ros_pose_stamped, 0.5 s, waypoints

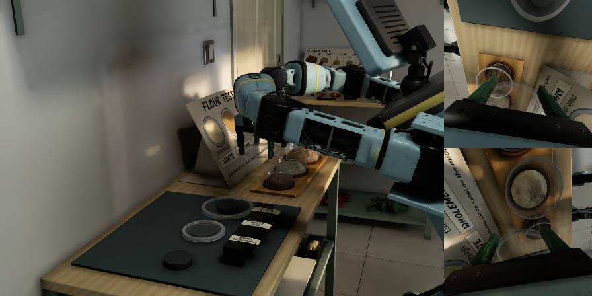R 588 -120 928, -1 12 -99, -100 0 1, 85. L 588 -6 926, 0 -12 -99, 100 1 0, 85. Base. Camera -10 1304 1370, 46 -84 -28, -88 -47 -3
right_pose: {position: {x: 0.5881, y: -0.1196, z: 0.9277}, orientation: {x: -0.706, y: 0.706, z: 0.048, w: 0.041}}
right_gripper: {position: 0.0848}
left_pose: {position: {x: 0.5875, y: -0.0056, z: 0.9258}, orientation: {x: 0.703, y: 0.708, z: -0.043, w: 0.042}}
left_gripper: {position: 0.0850}
base: {forward: 0.0000, left: 0.0000, turn_left: 0.000}

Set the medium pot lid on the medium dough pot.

right_pose: {position: {x: 0.5884, y: -0.1127, z: 0.9285}, orientation: {x: -0.704, y: 0.707, z: 0.056, w: 0.047}}
right_gripper: {position: 0.0835}
left_pose: {position: {x: 0.5865, y: -0.0109, z: 0.9266}, orientation: {x: 0.704, y: 0.707, z: -0.047, w: 0.049}}
left_gripper: {position: 0.0837}
base: {forward: -0.0224, left: -0.0358, turn_left: -0.030}
